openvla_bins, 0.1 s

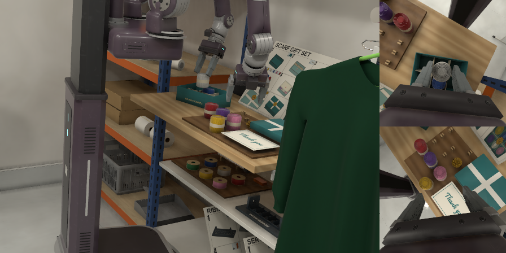R 176 -93 1739, -13 67 73, 99 6 12, 94. L 53 -219 2135, -37 92 -8, -77 -26 58, 48. Base. Camera 568, 10 -95 -30

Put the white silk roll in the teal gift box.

128 128 128 128 128 128 255 126 136 129 128 127 128 115 128 128 128
